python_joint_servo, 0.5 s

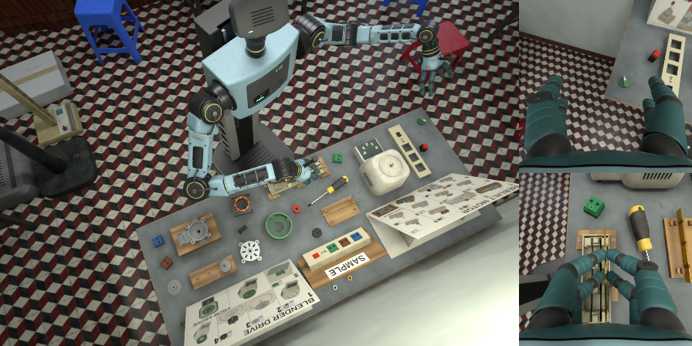R joints 30 43 -48 124 61 -68 77, 409 -33 875, 19 58 -79, 95 -31 1, 0, tips 19 -5 131, 19 8 131, -19 8 131, -19 -8 131. L joints 2 52 33 88 -117 77 -113, 497 593 957, 67 -1 -74, -2 -100 0, 112, tips 19 66 131, 19 -66 131, -19 -66 131, -19 66 131. Torso joints 672. Base. Camera 599 -467 2043, -26 22 -94, 67 74 -1
right.servo_j([0.528, 0.751, -0.838, 2.159, 1.061, -1.192, 1.343])
right.gripper.move(0.000)
right.move_thumb(0.019, -0.005, 0.131)
right.move_index(0.019, 0.008, 0.131)
right.move_middle(-0.019, 0.008, 0.131)
right.move_ring(-0.019, -0.008, 0.131)
left.servo_j([0.033, 0.916, 0.578, 1.533, -2.047, 1.348, -1.965])
left.gripper.move(0.112)
left.move_thumb(0.019, 0.066, 0.131)
left.move_index(0.019, -0.066, 0.131)
left.move_middle(-0.019, -0.066, 0.131)
left.move_ring(-0.019, 0.066, 0.131)
torso.move(0.672)
base.move(0.000, 0.000, 0.000)

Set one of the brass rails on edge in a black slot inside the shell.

right.servo_j([0.481, 0.761, -0.859, 2.158, 1.031, -1.151, 1.329])
right.move_thumb(0.019, -0.002, 0.130)
right.move_index(0.019, 0.005, 0.129)
right.move_middle(-0.019, 0.004, 0.129)
right.move_ring(-0.019, -0.003, 0.129)
left.servo_j([0.032, 0.916, 0.578, 1.534, -2.048, 1.347, -1.964])
